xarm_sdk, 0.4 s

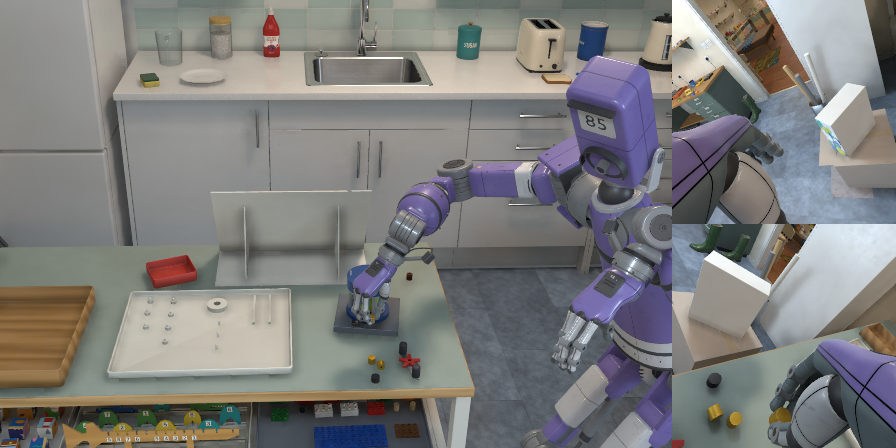R 545 -174 108, 0 -1 -100, 93 36 0, 9, tips 15 35 124, 24 59 125, 6 59 125, -10 43 56. L 362 385 397, 0 0 -100, -94 -34 0, 96, tips 15 12 123, 21 -106 124, 4 -106 125, -13 -107 122. Base. Camera 1018 1305 1169, -22 -86 -47, -97 24 2
right.set_servo_cartesian([544.5, -173.9, 108.0, -179.9, 0.3, 111.2])
right.set_gripper_position(81)
right.move_thumb(15.4, 34.7, 123.8)
right.move_index(24.0, 58.6, 124.7)
right.move_middle(5.9, 59.2, 124.9)
right.move_ring(-10.0, 42.8, 55.9)
left.set_servo_cartesian([361.6, 385.1, 396.8, -179.9, 0.0, -70.0])
left.set_gripper_position(850)
left.move_thumb(15.0, 12.0, 123.1)
left.move_index(21.1, -105.7, 124.2)
left.move_middle(4.0, -106.2, 125.3)
left.move_ring(-12.6, -106.9, 121.5)
base.move(0.0, 0.0, 0.0)

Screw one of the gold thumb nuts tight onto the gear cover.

right.set_servo_cartesian([547.8, -229.2, 185.5, -179.4, -0.2, 144.0])
right.set_gripper_position(0)
right.move_thumb(16.3, 44.4, 120.9)
right.move_index(23.2, 53.9, 123.0)
right.move_middle(5.6, 53.4, 122.9)
right.move_ring(-10.0, 42.0, 56.4)
left.set_servo_cartesian([361.5, 385.1, 397.1, -179.9, 0.0, -70.0])
base.move(-0.1, 0.0, 0.0)
